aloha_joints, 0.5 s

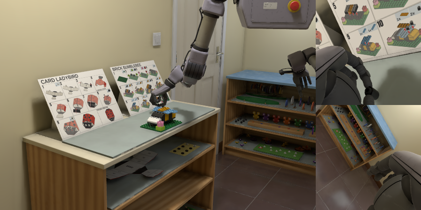R joints -19 6 125 158 69 -166, 377 -259 972, 3 -31 -95, 96 -24 11, 96, tips 15 -12 123, 26 105 124, 5 106 125, -16 106 122, -40 102 103. L joints 1 15 72 -24 -76 99, 384 497 857, 1 1 -100, 5 -100 -1, 3, tips 15 -33 108, 22 -58 109, 5 -44 66, -11 -40 59, -27 -38 54. Torso joints 635. Base. Camera -1499 333 1361, 96 8 -25, 9 -100 1
[0.024, 0.254, 1.260, -0.417, -1.331, 1.724, 0.03, 0.015, -0.033, 0.108, 0.022, -0.058, 0.109, 0.005, -0.044, 0.066, -0.011, -0.040, 0.059, -0.027, -0.038, 0.054, -0.330, 0.100, 2.180, 2.758, 1.197, -2.899, 1.00, 0.015, -0.012, 0.123, 0.026, 0.105, 0.124, 0.005, 0.106, 0.125, -0.016, 0.106, 0.122, -0.040, 0.102, 0.103, 0.635, 0.000, 0.000, 0.000]

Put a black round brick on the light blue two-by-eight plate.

[-0.501, 0.237, 1.846, -0.490, -1.171, 1.463, 0.00, 0.017, -0.040, 0.106, 0.022, -0.052, 0.106, 0.005, -0.045, 0.063, -0.011, -0.041, 0.057, -0.027, -0.039, 0.052, -0.331, 0.100, 2.180, 2.757, 1.195, -2.899, 1.00, 0.015, -0.012, 0.123, 0.026, 0.105, 0.124, 0.005, 0.106, 0.125, -0.016, 0.106, 0.122, -0.040, 0.102, 0.103, 0.635, 0.000, 0.000, 0.000]
